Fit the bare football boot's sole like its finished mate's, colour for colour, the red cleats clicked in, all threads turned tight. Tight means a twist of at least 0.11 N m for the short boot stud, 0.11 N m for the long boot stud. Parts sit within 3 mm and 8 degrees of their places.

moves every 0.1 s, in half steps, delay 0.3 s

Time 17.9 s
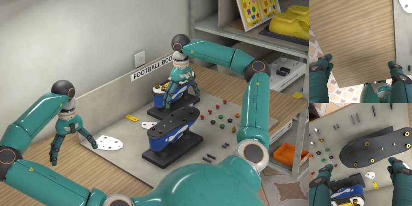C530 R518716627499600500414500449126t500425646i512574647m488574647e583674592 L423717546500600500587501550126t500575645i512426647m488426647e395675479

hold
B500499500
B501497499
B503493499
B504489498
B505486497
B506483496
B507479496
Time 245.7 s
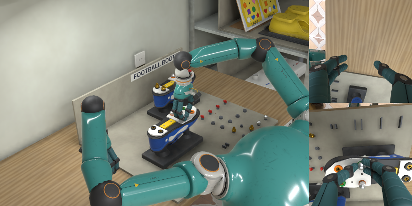C530 R519728613500600500422500438009t500486646i512511646m488513646e594665624 L448726534500600500418500558062t500540645i512461646m488461647e461698468

hold
Rt500503499i500499499m500498499
R498500499500496500500t500499500i500501500m500501500
R498498499499464502500t500498500i500502500m500502500
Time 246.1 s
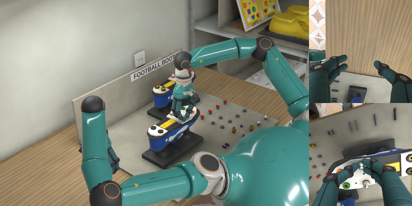C530 R519728613500600500419500441009t500486646i512511646m488514647e594665624 L448726534500600500418500558062t500540645i512461646m488461647e461698468

R497498500496426502500t500497500i500503500m500503500
R496500502496406502500t500497499i500505500m500504500
R496502502497402500500t500497499
R496500502497400500500
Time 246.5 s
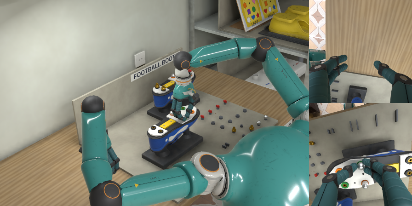C530 R519727613500600500426500433012t500484646i512512646m488515647e594666625 L448726534500600500418500558062t500540645i512461646m488461647e461698468

R497500500496400499500t500499500i500502500
R498500499497400500500i500502500
R497500498500402500500
R497500498500400500500
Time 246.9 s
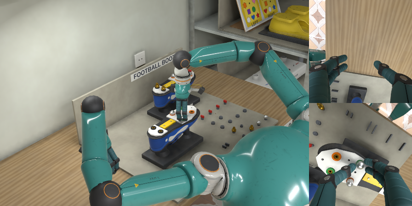C530 R518727613500600496499496400020t500480645i512517646m488518647e592673629 L448726534500600500418500558062t500540645i512461646m488461647e461698468

R500500497498400499500
R500500497500402500500e490510500
R500500497500400500500
R501500498500400500500
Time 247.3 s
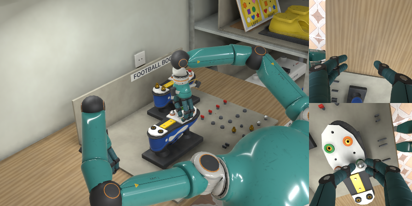C530 R518727613503600497567496426021t500480645i512518646m488519647e589678631 L448726534500600500418500558062t500540645i512461646m488461647e461698468

R501500498500400500500
R501502498501400498500
R501500496501402498500
R502500497498402499500
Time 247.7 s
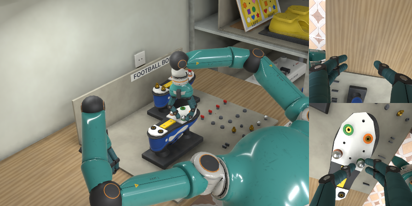C530 R518727612504600499598496482021t500480645i512518646m488519647e588680631 L448726534500600500418500558062t500540645i512461646m488461647e461698468

R503500500498400499500
R502500501500400500500e510494503
R503500500500402500500e510486500
R503500500500426500500
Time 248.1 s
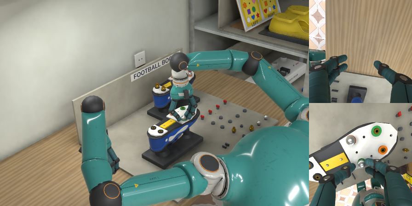C530 R518727612504600503579495561021t500480645i512518646m488519647e587684632 L448726534500600500418500558062t500540645i512461646m488461647e461698468

R501500498500458500500
R500500500500482500500
R500500500500494500500
hold
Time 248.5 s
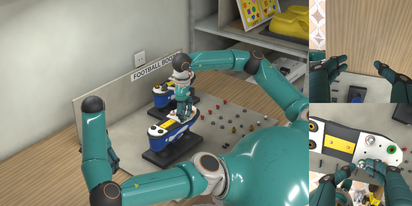C530 R519727612501600504530495595021t500480645i512518646m488519647e588683633 L448726534500600500418500558062t500540645i512461646m488461647e461698468

hold
Rt500505500i500496500m500495500
R499500502
R499500502500502500500t500505500i500496500m500495500
Rt500505500i500501500m500495500
